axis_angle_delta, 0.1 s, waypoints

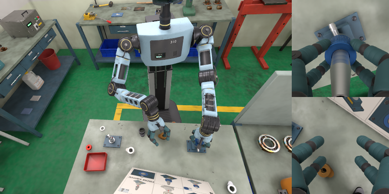R 584 -123 161, 52 17 -84, 31 -95 0, 47, tips 19 -32 131, 19 32 131, -19 32 131, -19 -32 131. L 604 95 93, 0 0 -100, -61 -79 0, 26, tips 19 21 129, 19 -21 130, -19 -21 130, -19 21 130. Base. Camera 870 -186 923, -61 2 -79, 13 99 -7

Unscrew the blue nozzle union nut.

right position: -0.1 -0.1 0.0; thumb: 0.0 0.0 0.0; index: 0.0 0.0 0.0; middle: 0.0 0.0 0.0; ring: 0.0 0.0 0.0
left position: 0.0 0.0 0.2; rotation: -0.01 0.00 1.00 54.5; gripper: 1.2; thumb: -0.1 -2.9 -1.4; index: 0.0 4.3 -2.8; middle: 0.0 4.3 -2.9; ring: 0.0 -4.4 -2.9
base: 0.0 0.0 0.0
